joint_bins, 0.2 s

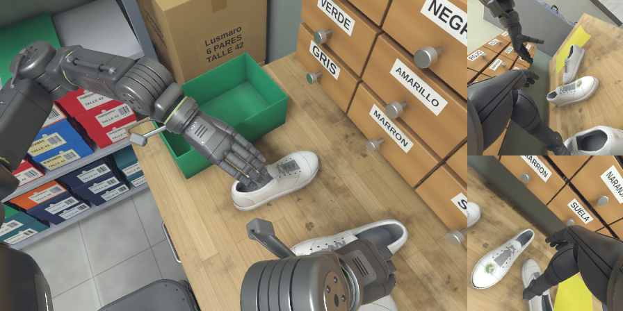R joints 130 34 -114 101 -92 68 -113, 555 -109 1163, 0 0 -100, 100 0 0, 81, tips 13 -10 103, 18 89 104, 3 90 105, -11 90 102, -24 88 86. L joints 83 62 -68 120 93 -47 -19, 499 121 1122, 39 -20 -90, -26 91 -32, 81, tips 12 28 92, 18 -106 93, 3 -107 94, -11 -107 91, -24 -100 75. Torso joints 726. Camera 422 -129 1624, 15 47 -87, 90 -42 -7

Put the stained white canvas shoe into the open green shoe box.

134 145 128 138 129 132 120 255 128 128 128 128 128 128 128 128 128 128 128 128 128 128 128 131 95 122 100 129 116 113 255 128 127 129 128 131 131 128 131 131 128 131 131 128 129 129 128
